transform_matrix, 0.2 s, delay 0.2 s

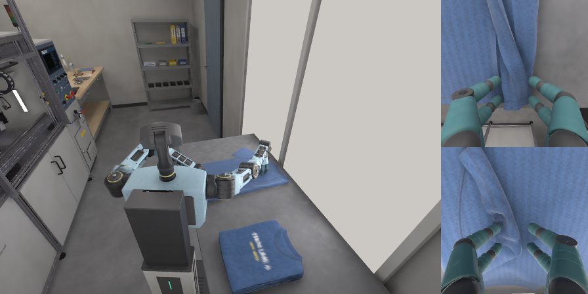R 569 -506 846, 0 0 -100, 96 29 0, 41, tips 18 -29 131, 19 29 131, -19 29 131, -19 -29 131. L 288 -87 845, 0 0 -100, -96 -29 0, 42, tips 18 30 131, 19 -29 131, -19 -29 131, -19 31 131. Base. Camera -570 -239 1810, 83 2 -56, 3 -100 1
right matrix: -0.294 0.956 -0.001 0.569 0.956 0.294 0.001 -0.506 0.001 0.000 -1.000 0.846; gripper: 0.041; thumb: 0.018 -0.029 0.131; index: 0.019 0.029 0.131; middle: -0.019 0.029 0.131; ring: -0.019 -0.029 0.131
left matrix: 0.293 -0.956 0.001 0.288 -0.956 -0.293 0.004 -0.087 -0.003 -0.002 -1.000 0.845; gripper: 0.042; thumb: 0.018 0.030 0.131; index: 0.019 -0.029 0.131; middle: -0.019 -0.029 0.131; ring: -0.019 0.031 0.131
base: 0.000 0.000 0.000

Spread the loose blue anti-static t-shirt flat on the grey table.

right matrix: -0.294 0.956 0.001 0.576 0.956 0.294 0.000 -0.505 0.000 0.001 -1.000 0.846; gripper: 0.019; thumb: 0.018 -0.019 0.130; index: 0.019 0.015 0.129; middle: -0.019 0.015 0.129; ring: -0.019 -0.015 0.129
left matrix: 0.294 -0.956 0.002 0.296 -0.956 -0.294 0.004 -0.084 -0.003 -0.004 -1.000 0.845; gripper: 0.008; thumb: 0.018 0.016 0.128; index: 0.019 -0.009 0.126; middle: -0.019 -0.009 0.127; ring: -0.019 0.010 0.126
